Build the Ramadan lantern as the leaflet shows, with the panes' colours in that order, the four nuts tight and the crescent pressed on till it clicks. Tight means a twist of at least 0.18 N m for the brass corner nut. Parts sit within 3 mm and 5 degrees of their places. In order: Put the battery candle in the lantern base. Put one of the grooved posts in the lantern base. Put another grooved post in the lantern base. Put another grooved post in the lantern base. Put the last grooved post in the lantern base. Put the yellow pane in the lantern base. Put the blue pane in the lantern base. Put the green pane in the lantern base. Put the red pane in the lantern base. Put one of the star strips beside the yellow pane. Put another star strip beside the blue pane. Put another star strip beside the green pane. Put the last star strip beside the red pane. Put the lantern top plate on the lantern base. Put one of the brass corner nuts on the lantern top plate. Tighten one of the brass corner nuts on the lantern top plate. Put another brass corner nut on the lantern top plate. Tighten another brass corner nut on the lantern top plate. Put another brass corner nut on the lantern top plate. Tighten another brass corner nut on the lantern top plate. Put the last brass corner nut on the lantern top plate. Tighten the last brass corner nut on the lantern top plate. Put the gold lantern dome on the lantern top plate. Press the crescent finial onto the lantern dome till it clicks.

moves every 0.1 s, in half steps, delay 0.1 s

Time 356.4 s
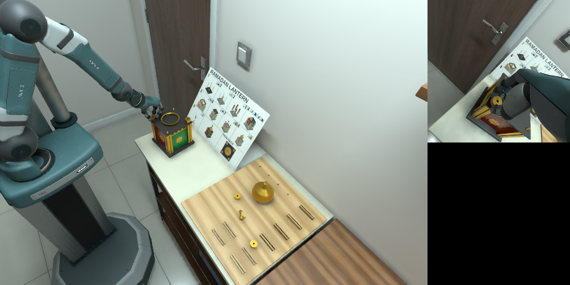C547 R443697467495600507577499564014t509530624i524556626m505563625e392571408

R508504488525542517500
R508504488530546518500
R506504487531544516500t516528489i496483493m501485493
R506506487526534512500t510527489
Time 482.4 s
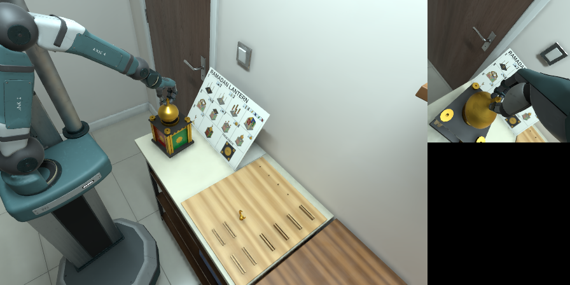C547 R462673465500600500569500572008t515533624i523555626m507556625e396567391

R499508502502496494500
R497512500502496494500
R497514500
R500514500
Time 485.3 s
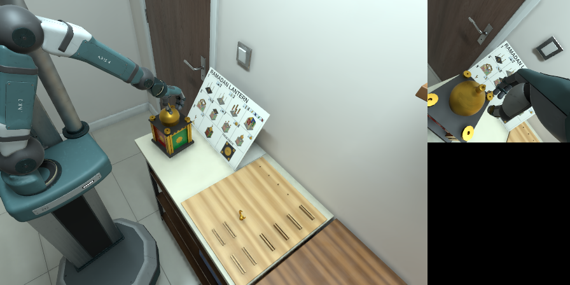C547 R471679456507600498570497572026t515526624i523567625m507567625e401568391

R555576439491504495500
R555578439491504495500
R555576442494506495500
R551574444494506495500
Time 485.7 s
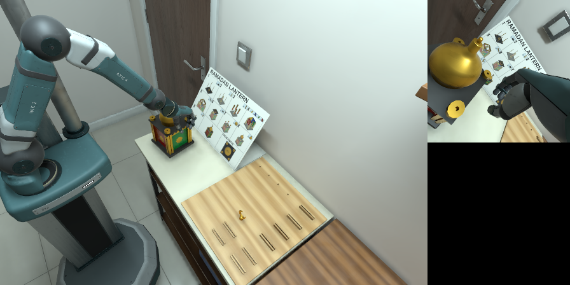C547 R482695444509599491572499569025t515527624i523567625m507567625e413575394

R546572450493504496500
R530562465
R514546483
R502524494
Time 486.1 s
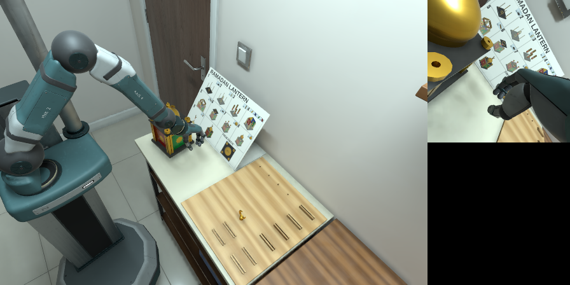C547 R491710434511599487574501567025t515527624i523567625m507567625e424583395

R500508497
hold
hold
B501500500
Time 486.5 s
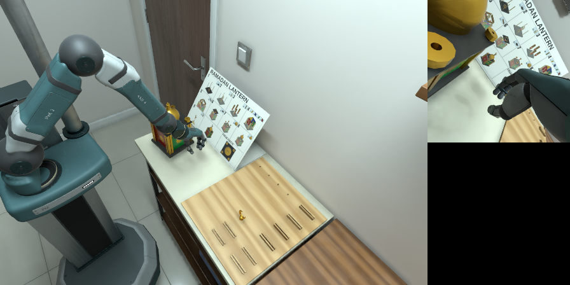C547 R491713434512598487574500567025t515527624i523567625m507567625e426585396

B507500498
B518500494
B532500493
B545500494
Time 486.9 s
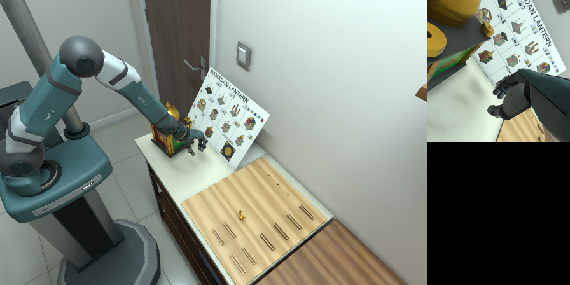C547 R494713429512598486575500566025t515527624i523567625m507567625e429585392

B555500492
B562500488
B565500486
B567500484
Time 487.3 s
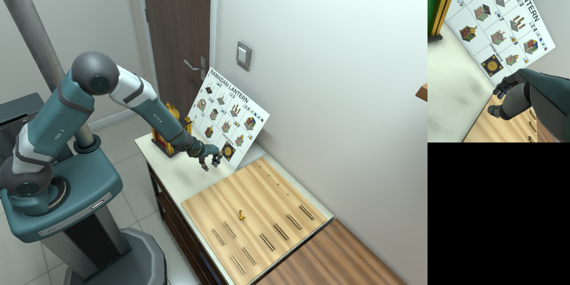C547 R510713408511598486578500563025t515527624i523567625m507567625e443585374

B565500483
B560501484
B552501486
R499500502 B541501487
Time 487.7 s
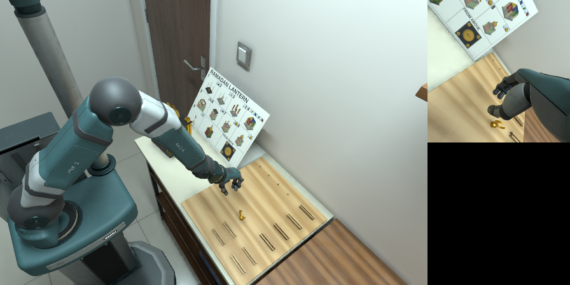C547 R528713380510598486581500559025t515527624i523567625m507567625e459585350

B528501489
B514501494
hold
hold
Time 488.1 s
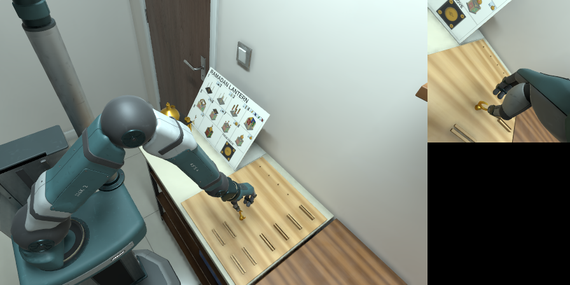C547 R537713366509599486582500557025t515527624i523567625m507567625e467585338

hold
hold
R504512493500502500500t500504500i500497500m500496500 B500500500
R506528490
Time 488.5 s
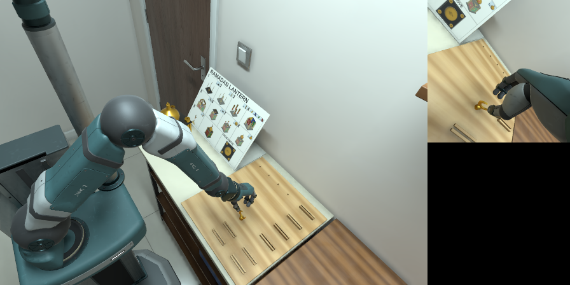C547 R537713366510598485582500557025t515527624i523567625m507567625e467585338

R506544490500502500500t500501500i500501500m499500500
R505552494t501505499i500499500m499499500
R503548497t500501500m500499500
R498542499t501504499m500497499
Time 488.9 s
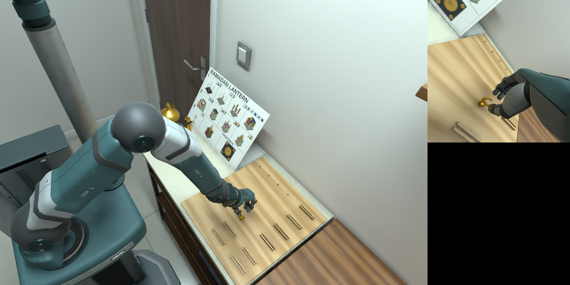C547 R538721365509598485583501556020t515530624i523566625m506565625e472591339

R498532499t501509497i500496499m500495498
R500524500t500498500i500499500m500500501
R500514500m500502501
Rt499494502
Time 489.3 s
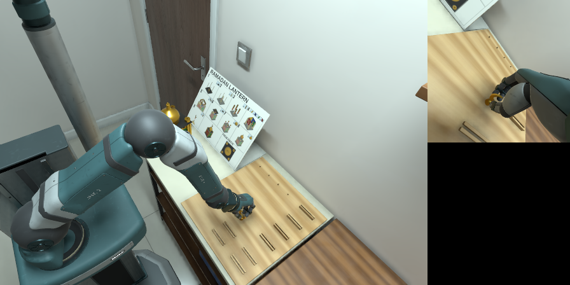C547 R538728365509598485583500555010t516536622i523562624m506561624e476596340

hold
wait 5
Rt500506500i500497500m500495500
hold
Rt500506500i500497500m500495500
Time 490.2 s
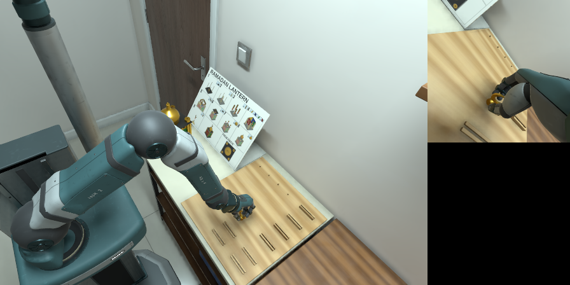C547 R538729365510598485583500556016t515531624i523563625m506563625e476596340

Rt500505500i500496500m500495500
Rt500505500m500495500
Rt500505500i500496500m500495500
Rt500500499i500496501m500499500
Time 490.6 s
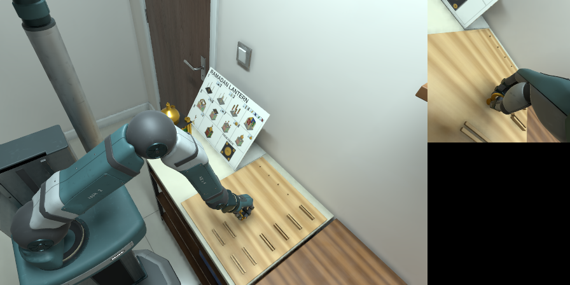C547 R538729365510598485583500556004t515538625i523558625m506556625e476596340

Rt500499499i500496500
Rt500505499i500500499m500498499
Rt501511497i500499498m500495498
Rt502516495i499497498m500493497
